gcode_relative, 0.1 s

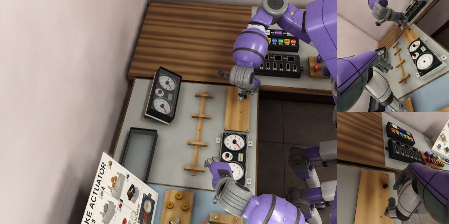R 429 -112 823, 5 9 -99, -45 -88 -11, 12, tips 18 28 106, 18 66 108, 6 44 74, -10 40 66. L 496 333 922, 30 -9 -95, -17 97 -15, 95, tips 15 8 124, 21 -102 126, 4 -102 125, -12 -103 122. Camera 472 863 1996, 17 -58 -80, -98 -20 -6

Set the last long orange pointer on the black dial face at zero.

T1 G91 G1 X-0.4 Y-7.4 Z0.1 A0.3 B0.3 C-6.3 S12.2
T2 G91 G1 X0.0 Y0.0 Z0.0 A0.0 B0.0 C0.0 S95.2
